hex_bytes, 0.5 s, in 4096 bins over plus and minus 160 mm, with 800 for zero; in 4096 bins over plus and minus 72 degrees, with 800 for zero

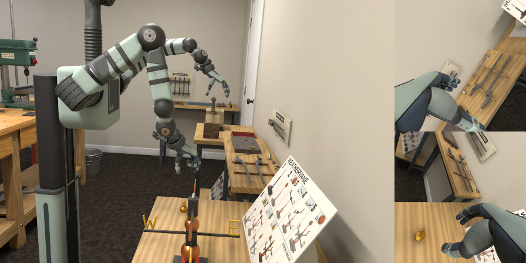R -19 407 1095, -1 100 0, 85 1 53, 49, tips 13 9 104, 20 70 105, 5 70 105, -8 34 55. L 107 169 1537, -1 100 0, -98 -1 21, 81, tips 13 10 103, 18 -89 104, 3 -89 105, -11 -90 102. Base. Camera 582, 1 23 97, 100 -5 0

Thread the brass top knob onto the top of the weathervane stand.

8B186FC218028026F063D8008008008008008008008008008008008007FC800801800800800000800800800800800800800800800800800800800800800
